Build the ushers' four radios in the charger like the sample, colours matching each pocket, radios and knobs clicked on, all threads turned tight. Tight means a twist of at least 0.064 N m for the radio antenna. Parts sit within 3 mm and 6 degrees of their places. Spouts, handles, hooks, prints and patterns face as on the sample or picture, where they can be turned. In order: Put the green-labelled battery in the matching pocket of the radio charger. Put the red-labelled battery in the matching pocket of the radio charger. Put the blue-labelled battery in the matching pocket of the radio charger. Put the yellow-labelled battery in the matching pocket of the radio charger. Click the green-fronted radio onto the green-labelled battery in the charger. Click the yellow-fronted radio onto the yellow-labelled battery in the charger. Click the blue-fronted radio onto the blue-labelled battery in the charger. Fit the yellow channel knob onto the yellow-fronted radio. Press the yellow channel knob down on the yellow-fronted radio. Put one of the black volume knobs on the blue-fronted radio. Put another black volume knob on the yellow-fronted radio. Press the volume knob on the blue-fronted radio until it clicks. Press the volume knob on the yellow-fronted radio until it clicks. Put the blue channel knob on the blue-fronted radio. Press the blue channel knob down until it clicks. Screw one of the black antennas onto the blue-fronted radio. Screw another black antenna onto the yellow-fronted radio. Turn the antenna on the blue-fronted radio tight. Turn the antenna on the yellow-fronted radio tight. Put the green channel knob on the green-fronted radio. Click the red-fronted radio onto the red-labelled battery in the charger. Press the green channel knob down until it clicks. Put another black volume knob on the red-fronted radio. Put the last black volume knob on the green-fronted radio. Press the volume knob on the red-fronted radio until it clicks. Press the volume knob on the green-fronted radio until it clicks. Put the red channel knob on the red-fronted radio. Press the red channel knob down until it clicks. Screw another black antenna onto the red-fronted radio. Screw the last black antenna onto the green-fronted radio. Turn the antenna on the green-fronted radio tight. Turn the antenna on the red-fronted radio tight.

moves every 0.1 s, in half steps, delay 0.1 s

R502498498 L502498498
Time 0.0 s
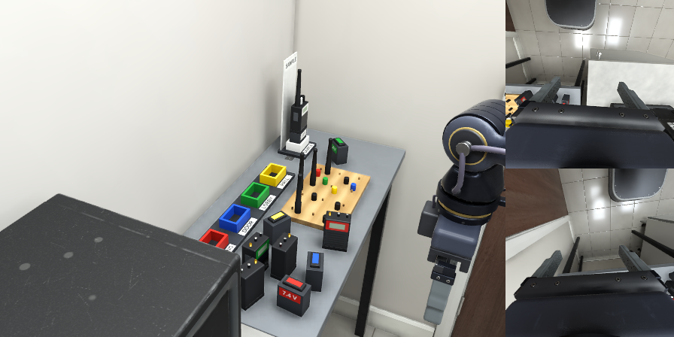C531 R658637510500600500452500412110e699555448 L565625370500600500452500412110e618554312

B502499500
B509496500
B517493501
B526489502
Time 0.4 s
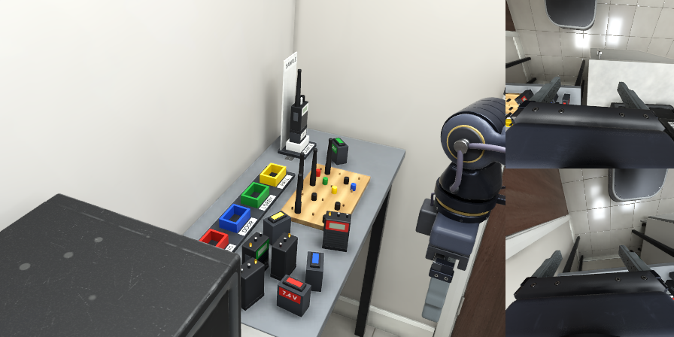C531 R655636513500600500452500412110e696555451 L563624372500600500452500412110e615554316

L498502502 B534486502
B541483502
B547481502
B553478502
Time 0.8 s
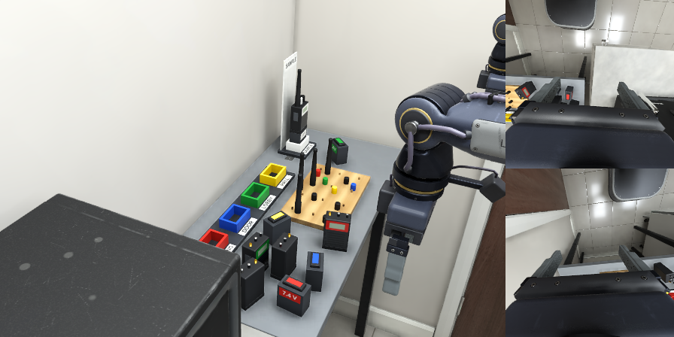C531 R643636527500600500453500412110e684555465 L551625386500600500453500412110e604554329

B558476503
B561475503
B564474503
B564473503
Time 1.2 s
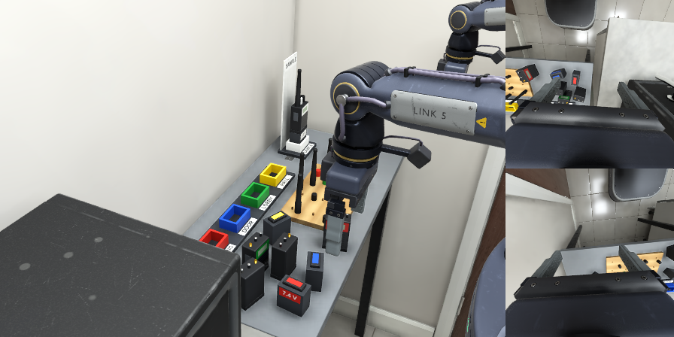C531 R623636549500600500454500411110e665555488 L533625407500600500454500411110e586554351

B562474503
B563474503
B560476503
B555478503
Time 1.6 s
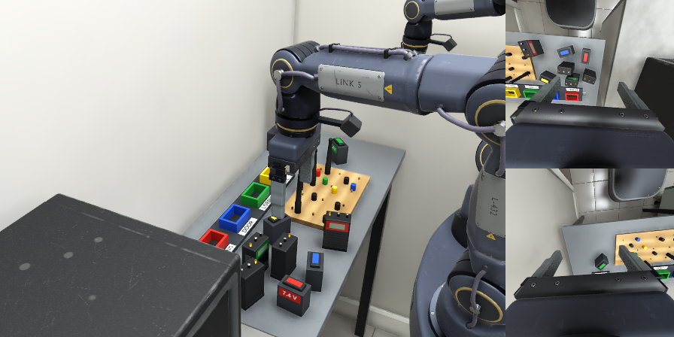C531 R603637572500600500455500411110e646556510 L514625429500600500455500411110e568554373

B551479503
B545481502
B538484502
B530487502
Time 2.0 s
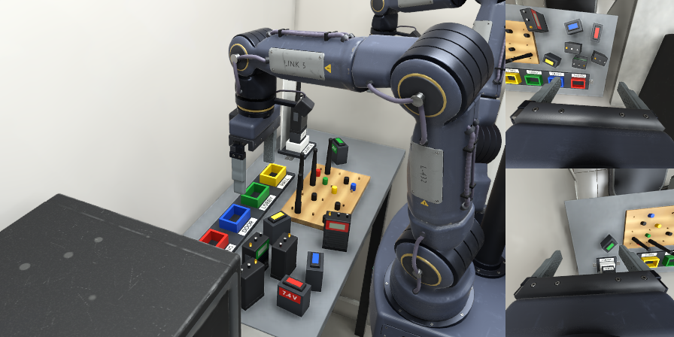C531 R587637588500600500455500411110e631555526 L500625445500600500455500411110e554554389

B522491501
B514494500
hold
R501498496
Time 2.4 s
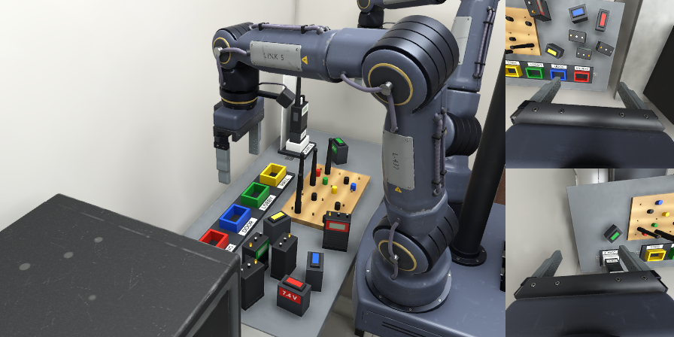C531 R583637594500600500455500410110e626555532 L495625450500600500455500411110e550554394

hold
hold
hold
hold
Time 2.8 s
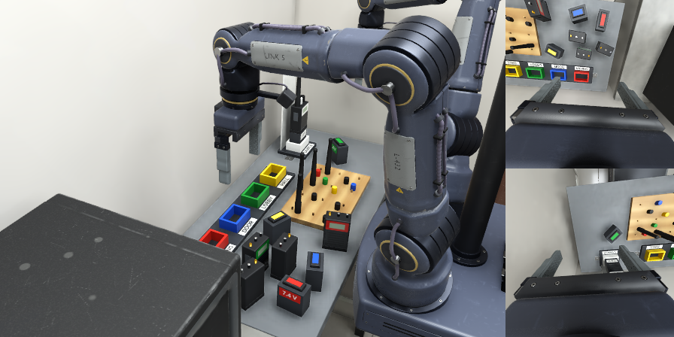C531 R583637593500600500455500410110e626556532 L495625449500600500455500411110e549554394

hold
hold
R499504496500504500460 L508508494500500500460
R494510492500508500460 L515518487500502500460
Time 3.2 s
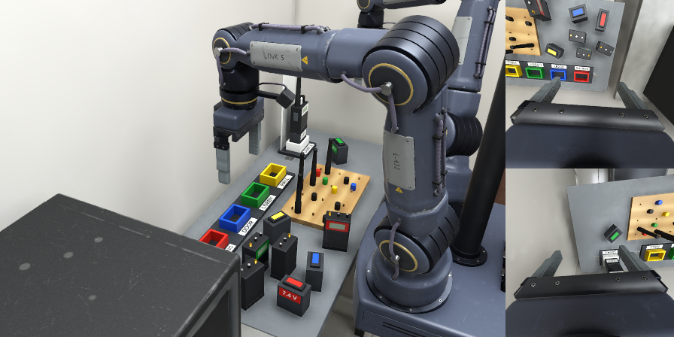C531 R583637593500600500454500411110e626556532 L496626449500600500455500411110e550554394

R489518485502516500460 L526534477500502500460
R486524480502522500460 L536548467502504500500
R481530477500528500460 L546562459502506500460
R477538474500532500470 L551570454500506500460
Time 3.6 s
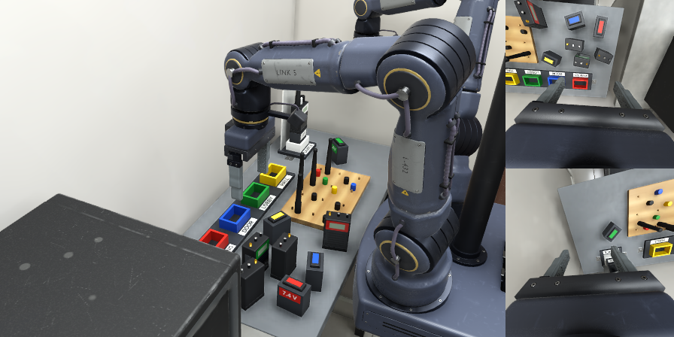C531 R579642590500600500441500419065e626556533 L503636443500600501453500412080e555554389

R478542472500536502500 L554574453500504500470
R478540472500536502500 L553574455500504500500
R478540472500534500500 L553576455500506500500
R475542474500534500500 L549576458500506500500
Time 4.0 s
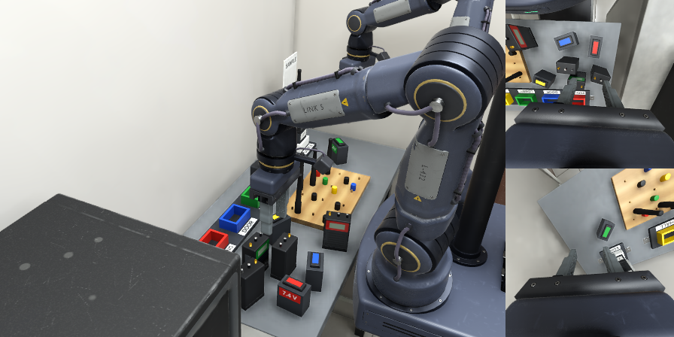C531 R574652584500600500422500437050e623556535 L514652434500600500449500414050e561555384

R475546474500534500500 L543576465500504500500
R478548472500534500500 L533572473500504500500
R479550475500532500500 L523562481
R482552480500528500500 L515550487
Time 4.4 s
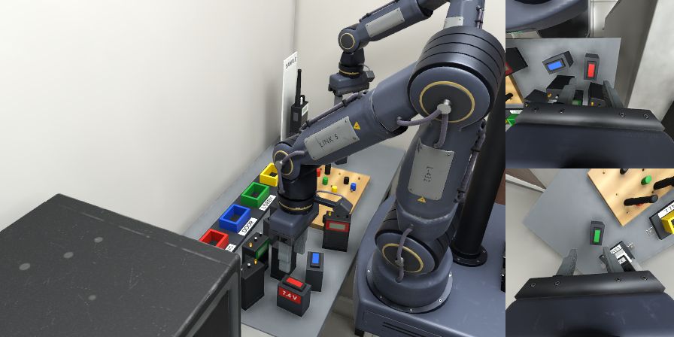C531 R569662578500600500409500459050e619558539 L522668428500600500447500415050e559555386

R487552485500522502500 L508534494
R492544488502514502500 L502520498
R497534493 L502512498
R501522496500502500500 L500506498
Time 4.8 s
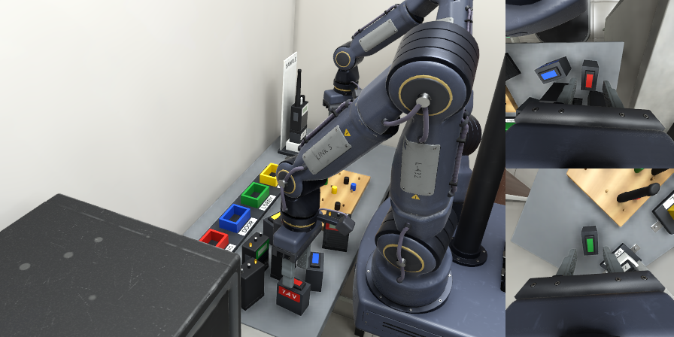C531 R567672576500600500405500470050e614560544 L522674427500600500447500415050e554555389

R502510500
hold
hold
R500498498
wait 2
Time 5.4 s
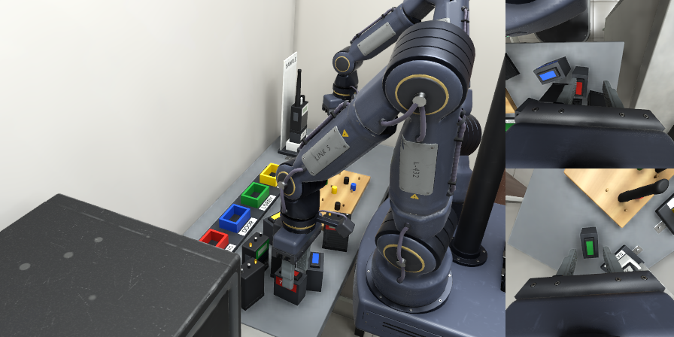C531 R566674576500600500405500470050e613561545 L522674427500600500447500415050e554555389

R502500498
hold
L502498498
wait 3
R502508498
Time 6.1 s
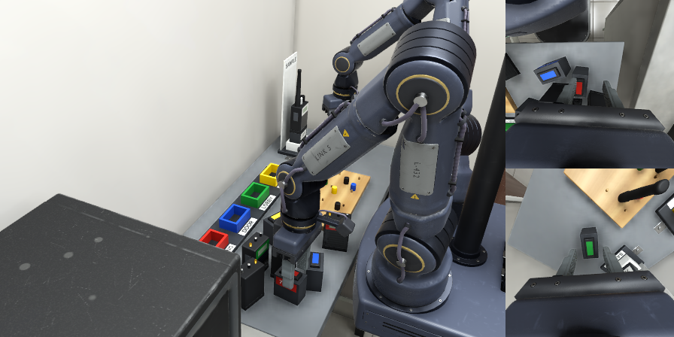C531 R567674576500600500405500470050e613561545 L522674427500600500447500415050e554555389

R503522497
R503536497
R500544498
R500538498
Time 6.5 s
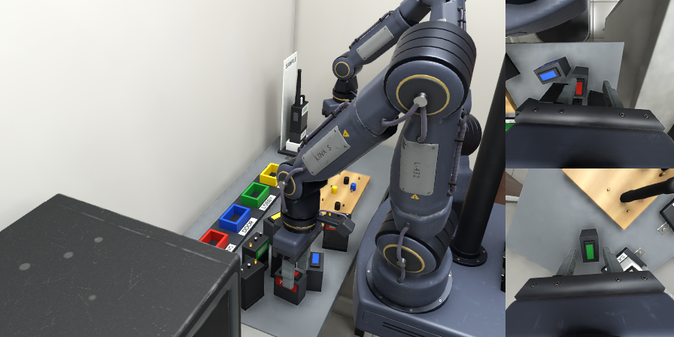C531 R567680576500600500405500470050e610563549 L522674427500600500447500415050e554555389

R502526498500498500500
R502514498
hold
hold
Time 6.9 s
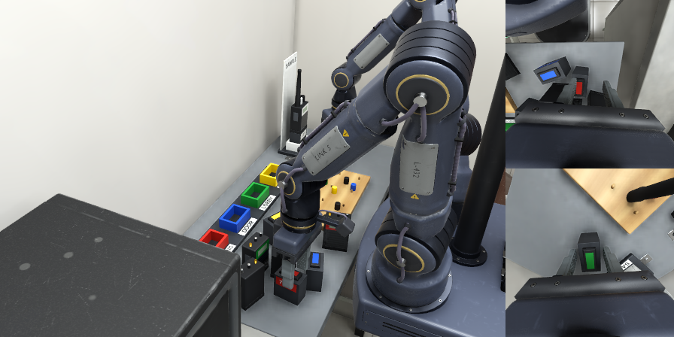C531 R567685576500600500405500469050e608565551 L522674427500600500447500415050e554554389

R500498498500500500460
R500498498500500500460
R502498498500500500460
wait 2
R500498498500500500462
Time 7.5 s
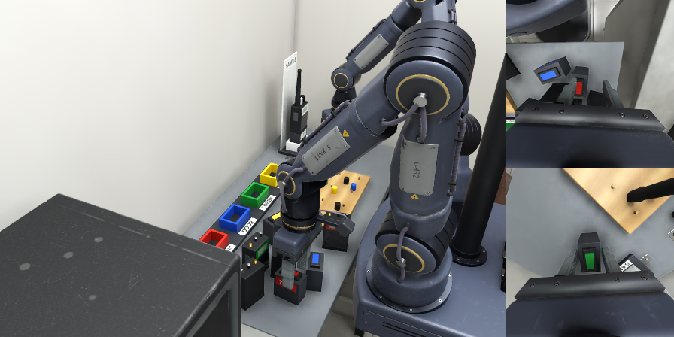C531 R567685576500600500405500469035e608565551 L522674427500600500447500415050e554555389

hold
hold
R502496498 L502498498500500500496
R502484498 L502494502
R500464498 L500490510500502500500
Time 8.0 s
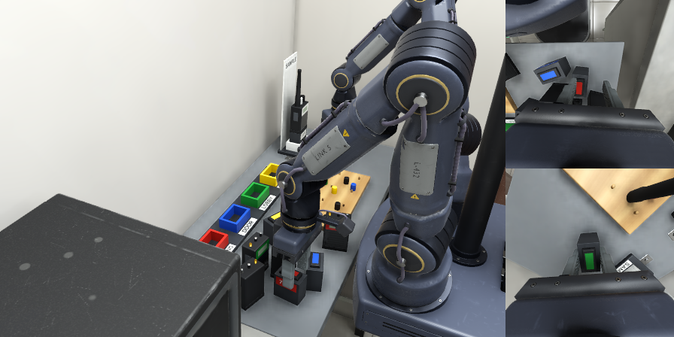C531 R567684576500600500405500469035e608564550 L522673427500600500447500415048e554555389

R498438498502498500500 L497482522
R495416495502494500500 L497480530500502500500
R489402487500488500500 L498494526500502500500
R482396481500480500500 L498510518
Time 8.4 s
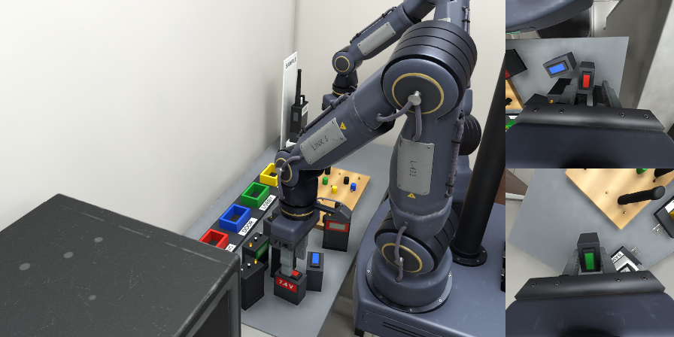C531 R565668574500600500406500465035e616559541 L522671433500600500446500416046e553554390

R473406475500470500500 L498516508
R468422468500464500500 L500514502
R465444465500462500500 L502508498
R464458467500462500500 L502504498
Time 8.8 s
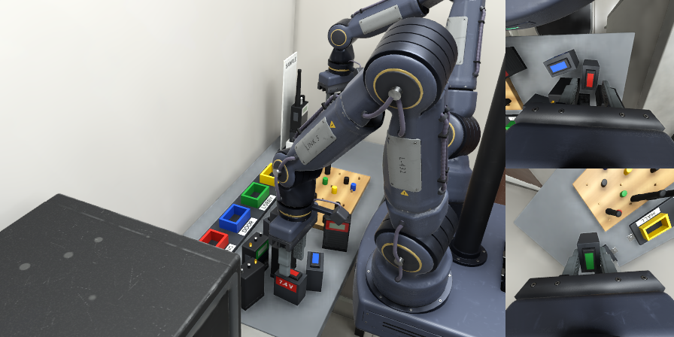C531 R559651568500600501418500443035e620556536 L521674434500600500445500416046e549555393

R466472468498462500500
R466480468500462502500
R465486465500462502500
R465490465500462500500
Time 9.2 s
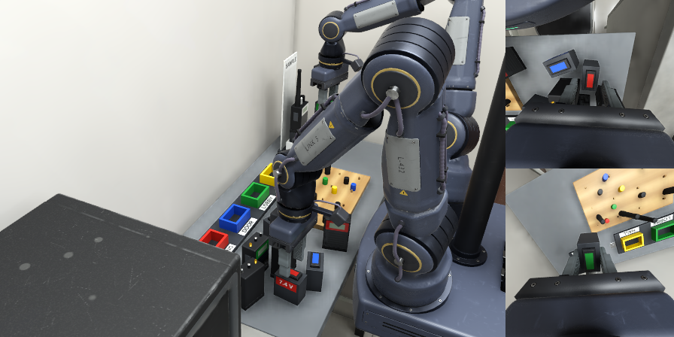C531 R551647561500600500438500422035e618557536 L521674434500600500445500416046e549555393

R464496467500462500500
R466500468500462500500
R467502466500460500500
R467502466500462500500
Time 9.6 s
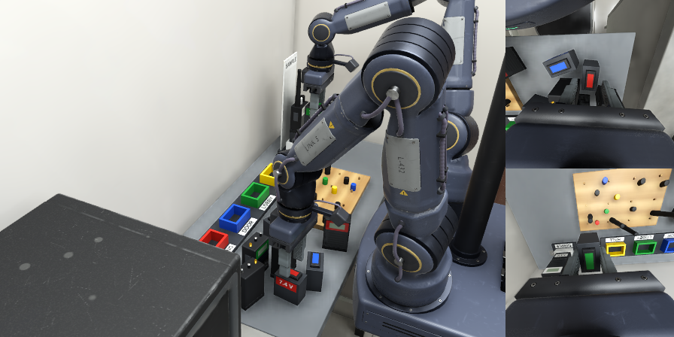C531 R543647554500600500464500407035e613558539 L521674434500600500445500416046e549555393

R466506468500464502500
R464508467500462502500e471512520
R464510467500460500500
R466510468500462500500
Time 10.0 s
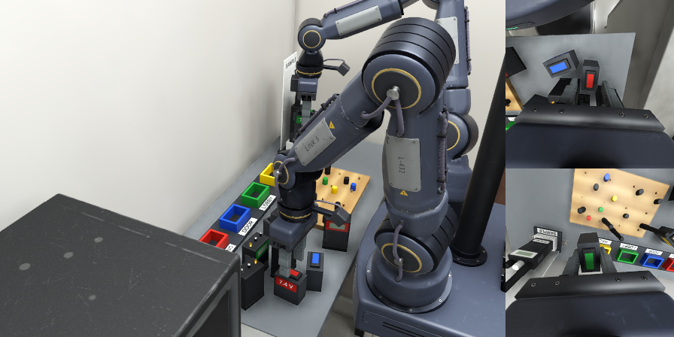C531 R535649547500600500492500400035e607560542 L521674434500600500445500416046e549555393

R467512466500462500500
R467512466500464500500
R464514467500462502500
R464512467500460502500
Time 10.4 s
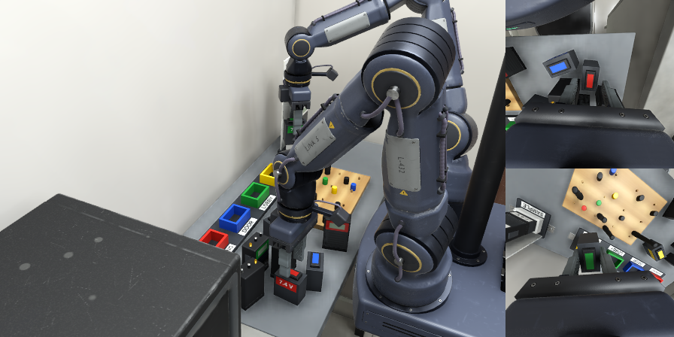C531 R527653540500600500520500402035e599562545 L521674434500600500445500416046e549555393

R466514468500462500500
R466514468502462500500
R467514466500462500500
R466514468500462500500
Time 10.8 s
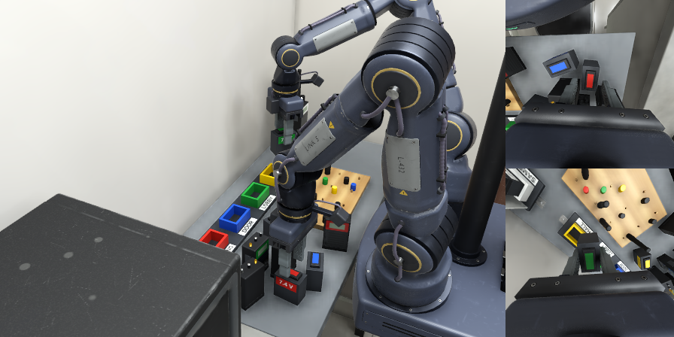C531 R520656533500600500548500412035e590566546 L521674434500600500445500416046e549555393

R466516468500462502500
R466518468500462502500
R466520468500462500500
R467522466500462500500
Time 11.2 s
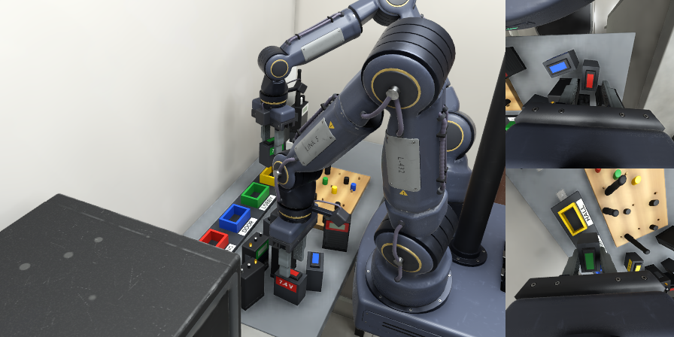C531 R512661526500600500571500430035e581571547 L521674434500600500445500416046e549555393

R468522468500464500500
R470524471500466502500
R475526476500472502500
R482526481500478500500
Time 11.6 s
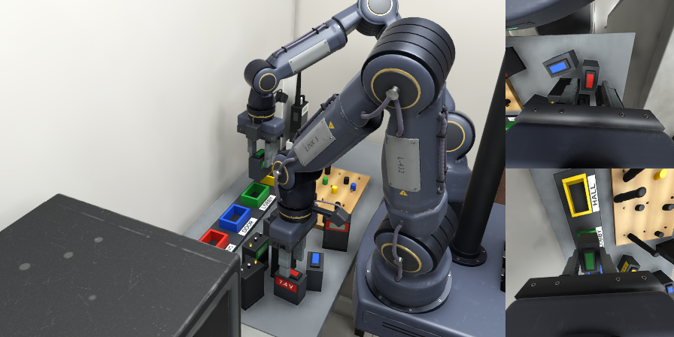C531 R505667520500600500587500450035e572576546 L521674434500600500445500416046e549555393

R490524490502486500500
R497522495
R500514498
hold
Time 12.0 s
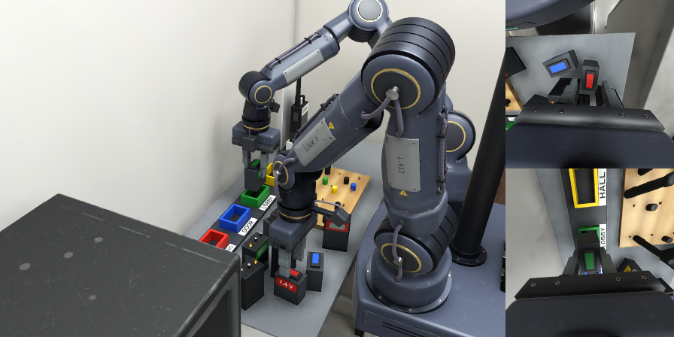C531 R503672518500600500590500455035e568579546 L521674434500600500445500416046e549555393

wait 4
R504496499
hold
hold
hold
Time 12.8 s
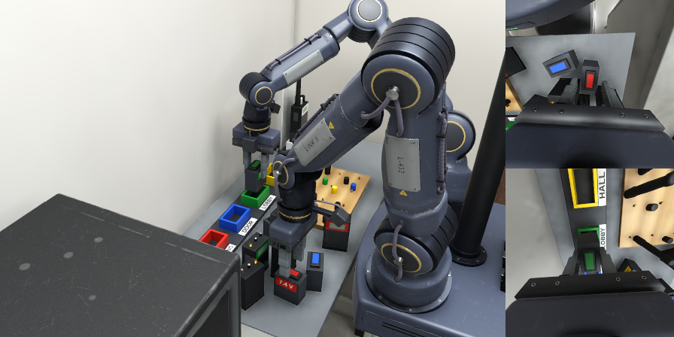C531 R504672518500600500589500455035e568579546 L521674434500600500445500416046e549555393

L500510500500502500500
L500524500
L502536500
L502544498
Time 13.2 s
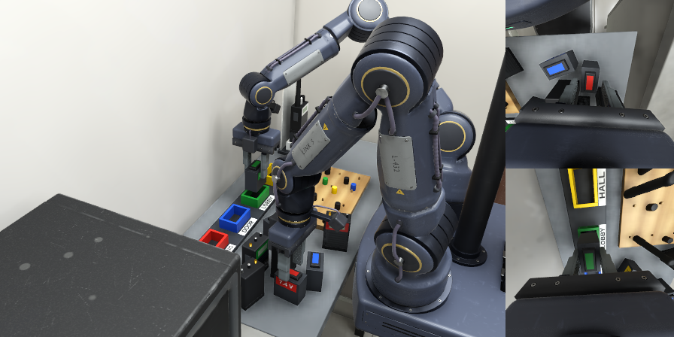C531 R504672518500600500589500455035e568579546 L521679434500600500445500417046e544555397

L502540498
L502528500
L504514501
hold
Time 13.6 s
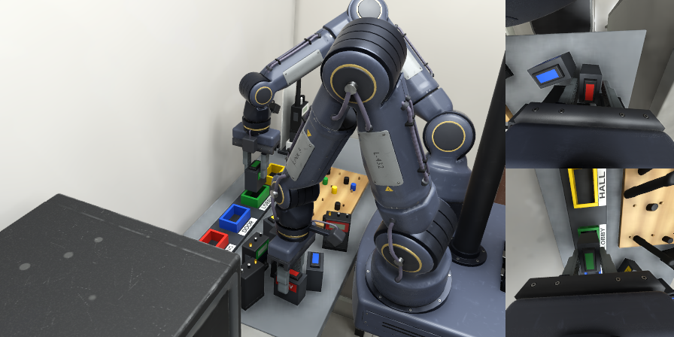C531 R504672518500600500589500455035e568579546 L521686434500600500445500417046e537557403

L502498498
L500498498500500502460
L502498500500500500460
L502498500500500500460
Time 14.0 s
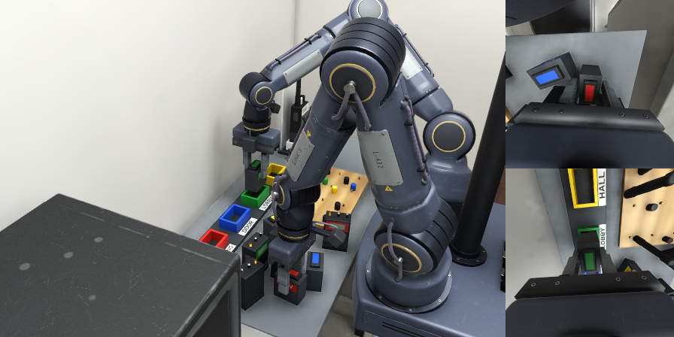C531 R504672518500600500589500455035e568579546 L521685434500600500445500417046e537557403

hold
L502500498500500500465
hold
L502496498
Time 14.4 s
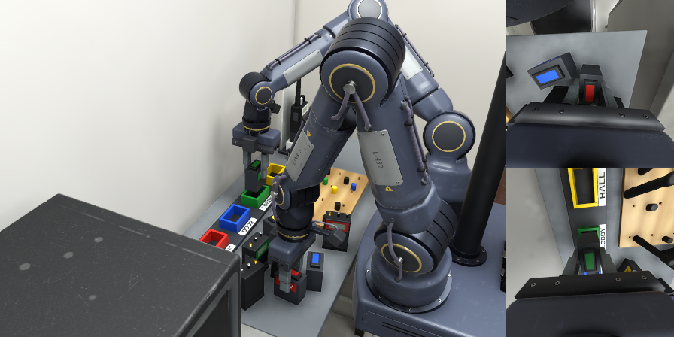C531 R504672518500600500589500455035e568579546 L521685434500600500445500417035e537557402

L502484498
L502468500
L502442500
L500416500
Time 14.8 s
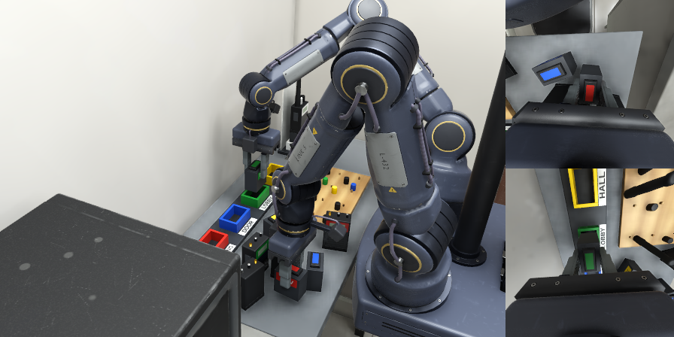C531 R503672518500600500589500455035e568579546 L521679434500600500445500417035e544555397

L500398502500498500500
L496396507500492500500
L484420517500480500500
L472450522500468500500
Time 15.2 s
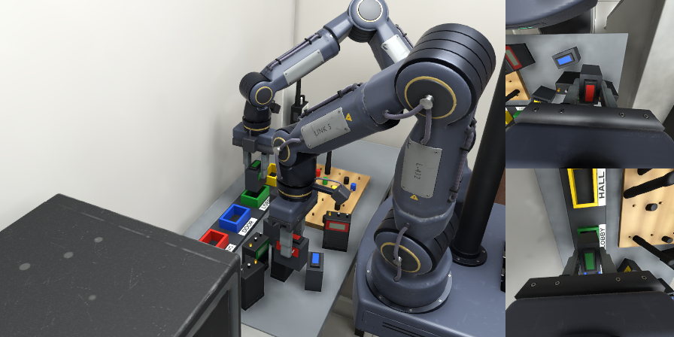C531 R504672518500600500589500455035e568579546 L519659436500600500451500413035e559555386

L467472527500462500500
L467482527500460500500
L470490526500462500500
L468492525500462502500
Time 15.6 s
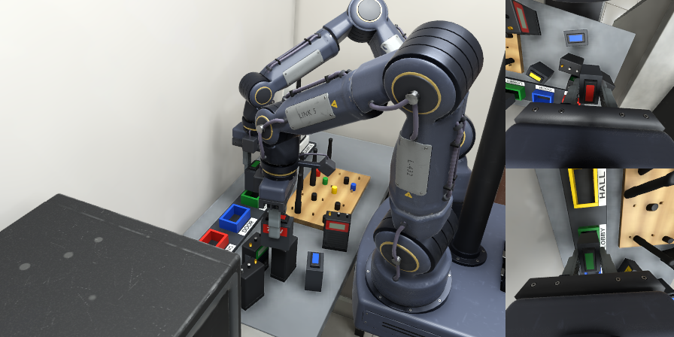C531 R504672518500600500589500455035e568579546 L512655441501600500478500402035e554554390

L468496525500462502500
L470498526502462500500
L470498526502462500500
L468498525500462502500
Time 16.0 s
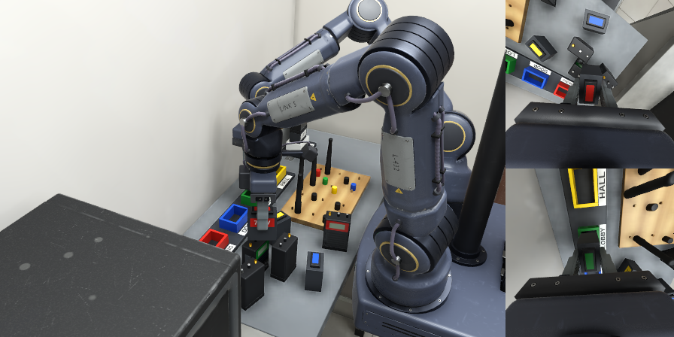C531 R504672518500600500589500455035e568579546 L504655447500600500507500400035e547554396

L468500525500462502500
L469502528500460500500
L470502526500462500500
L470504526500462500500
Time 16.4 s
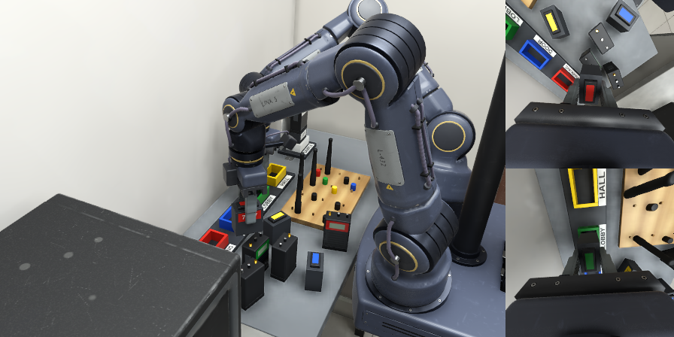C531 R504672518500600500589500455035e568579546 L497655453500600500536499407035e541556403

L470504526502462500500
L468506525500462502500
L468508525500462502500
L469510528500462500500
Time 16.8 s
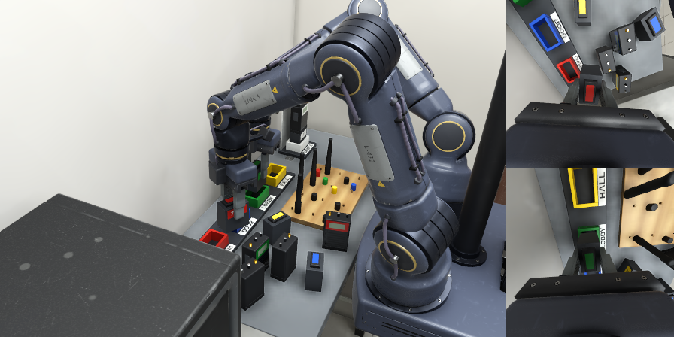C531 R504672518500600500589500455035e568579546 L489657458500600499561500421035e535557410

L470512526502460500500
L470516526502462502500
L470522524500464502500
L472528522500466500500
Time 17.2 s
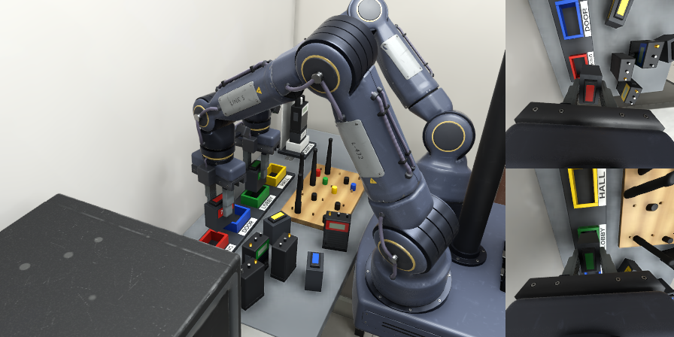C531 R504672518500600500589500455035e568579546 L482662464500600500581500441035e529560418

L478536517500472500500
L485540513500480500500
L494534507500490500500
L498524502
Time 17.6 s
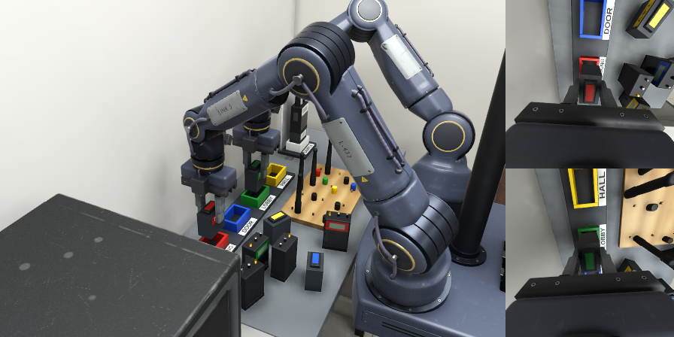C531 R504672518500600500589500455035e568579546 L478670467500600500589499455035e524564425

L502512498
L502504498
hold
hold
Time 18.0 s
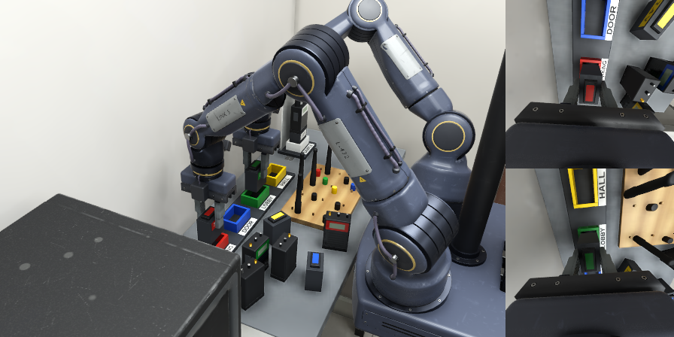C531 R504672518500600500589500455035e569579546 L478672467500600500589500455035e523565425

hold
R502506500500498500500 L502506498500498500500
R502516498 L502514500
R502518498 L502516500
R500514498 L502514498
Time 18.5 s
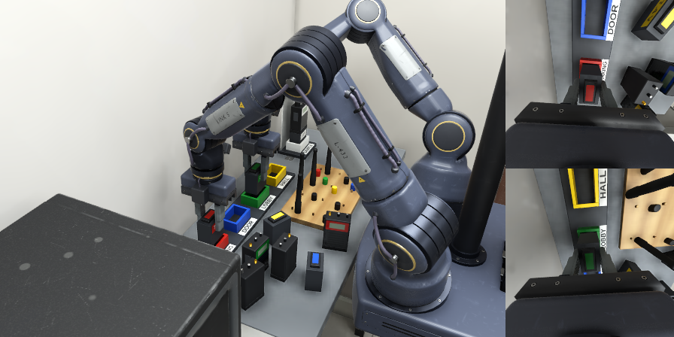C531 R504675518500600500590500456035e567580546 L478675467500600500590499456035e522566427

R502518498e490516508 L502518498
R502524498 L502524498
R502526500 L502526500
R502522500 L502522498
